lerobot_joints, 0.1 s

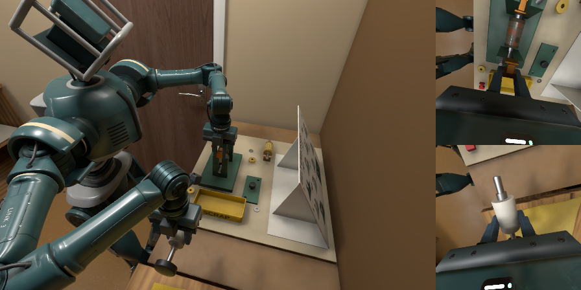R joints 88 68 -78 122 -85 99 -30, 375 -280 176, 0 0 -100, 100 -10 0, 39. L joints 91 26 -85 103 -88 95 -18, 422 59 163, 0 0 -100, 100 -10 0, 23. Torso joints 442. Base. Camera 512 -564 715, -12 77 -63, 99 17 2
{"right_j1.pos": 87.9, "right_j2.pos": 67.8, "right_j3.pos": -78.3, "right_j4.pos": 121.7, "right_j5.pos": -85.3, "right_j6.pos": 98.7, "right_j7.pos": -30.4, "right_grip.pos": 36, "left_j1.pos": 91.0, "left_j2.pos": 26.0, "left_j3.pos": -85.0, "left_j4.pos": 103.4, "left_j5.pos": -88.1, "left_j6.pos": 94.9, "left_j7.pos": -18.0, "left_grip.pos": 21, "t1.pos": 442.5, "forward.pos": 0.0, "left.pos": 0.0, "turn_left.pos": 0.0}

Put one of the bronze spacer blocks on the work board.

{"right_j1.pos": 88.0, "right_j2.pos": 67.7, "right_j3.pos": -78.3, "right_j4.pos": 121.6, "right_j5.pos": -85.2, "right_j6.pos": 98.9, "right_j7.pos": -30.2, "right_grip.pos": 28, "left_j1.pos": 93.5, "left_j2.pos": 26.4, "left_j3.pos": -83.1, "left_j4.pos": 100.4, "left_j5.pos": -85.6, "left_j6.pos": 97.6, "left_j7.pos": -21.2, "left_grip.pos": 13, "t1.pos": 442.5, "forward.pos": 0.0, "left.pos": 0.0, "turn_left.pos": 0.0}
